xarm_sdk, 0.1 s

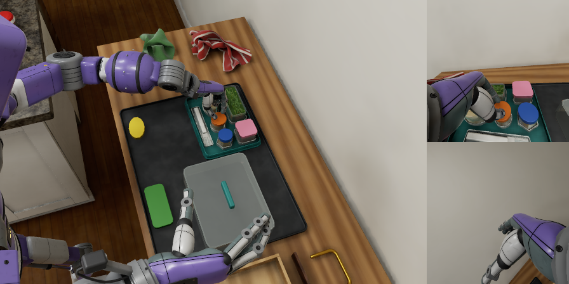R 461 -208 1378, 65 75 -13, 76 -64 7, 96, tips 15 -12 123, 21 106 124, 4 106 125, -13 107 122. L 631 254 943, 16 -35 -92, -91 -40 0, 7, tips 14 -31 124, 15 -63 125, 6 -44 75, -10 -40 66. Base. Camera 361 -394 1897, 20 49 -85, 95 -32 4
right.set_servo_cartesian([460.8, -208.0, 1377.9, 151.6, -81.3, 78.1])
right.set_gripper_position(850)
right.move_thumb(15.0, -12.0, 123.1)
right.move_index(21.1, 105.7, 124.2)
right.move_middle(4.0, 106.3, 125.3)
right.move_ring(-12.5, 106.7, 121.6)
left.set_servo_cartesian([631.3, 253.5, 943.3, -179.8, -22.3, -66.3])
left.set_gripper_position(61)
left.move_thumb(14.5, -31.2, 124.2)
left.move_index(15.3, -62.6, 125.2)
left.move_middle(6.4, -43.6, 74.6)
left.move_ring(-9.7, -40.2, 66.4)
base.move(0.0, 0.0, 0.0)

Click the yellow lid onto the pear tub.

right.set_servo_cartesian([461.1, -208.0, 1377.5, 151.7, -81.3, 78.0])
left.set_servo_cartesian([629.2, 254.4, 943.3, -179.8, -22.3, -66.8])
left.set_gripper_position(89)
left.move_thumb(15.5, -27.2, 124.2)
left.move_index(15.3, -65.6, 125.2)
left.move_middle(6.4, -43.8, 74.3)
left.move_ring(-9.7, -40.9, 65.9)
